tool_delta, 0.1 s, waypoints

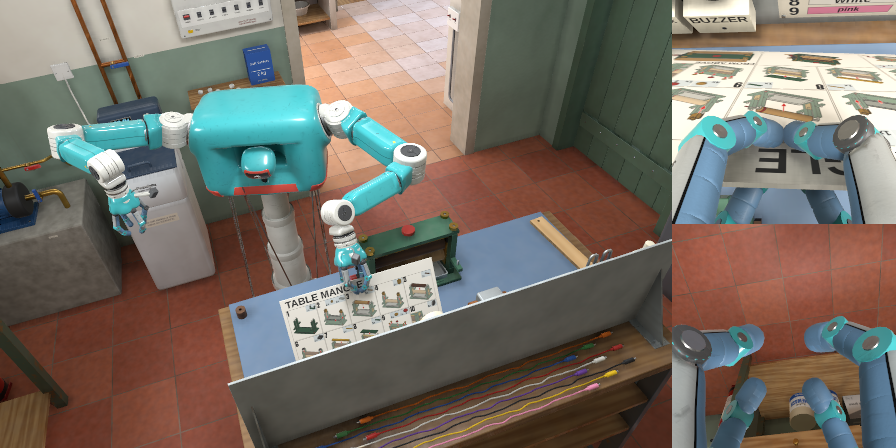R -656 941 1071, 1 100 0, -59 0 -81, 38, tips 0 -25 123, 25 0 123, 0 26 123, -25 0 123. L -26 1036 872, 19 84 -50, -51 -35 -79, 3, tips 0 9 120, 9 0 120, 0 -7 119, -8 0 119. Base. Camera 1292, -6 67 74, 100 8 0

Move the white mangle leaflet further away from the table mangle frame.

R500500499501501500499t500500500i500500499m500500500r500500500 L500499499500499501497t500489493i483500488m500518487r518500487 B499500500
